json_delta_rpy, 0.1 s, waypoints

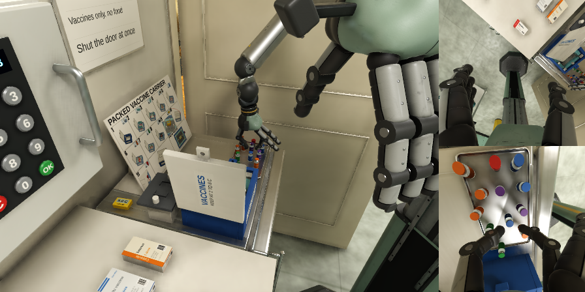R 207 -540 78, -11 8 -99, -79 60 14, 24, tips 0 -22 145, 23 102 129, 0 20 147, -23 102 130. L 407 61 526, 0 0 -100, 0 -100 0, 126, tips 0 76 145, 23 -74 147, 0 -74 147, -23 -74 147. Base. Camera 595 230 665, -26 -78 -57, -95 31 1

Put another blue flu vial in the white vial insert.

{"right": {"position": {"x": 1.1, "y": 0.6, "z": -20.0}, "rotation": {"roll": 0.0, "pitch": 0.1, "yaw": 0.0}, "thumb": {"thumb_x": 0.0, "thumb_y": 1.0, "thumb_z": 0.0}, "index": {"index_x": 0.0, "index_y": -0.6, "index_z": 0.1}, "middle": {"middle_x": 0.0, "middle_y": -1.0, "middle_z": 0.0}, "ring": {"ring_x": 0.0, "ring_y": -0.6, "ring_z": 0.3}}, "left": {"position": {"x": 0.5, "y": 0.0, "z": -0.2}, "rotation": {"roll": -0.1, "pitch": -0.1, "yaw": 0.0}}, "base": {"forward": 0.2, "left": -0.2, "turn_left": 0.0}}
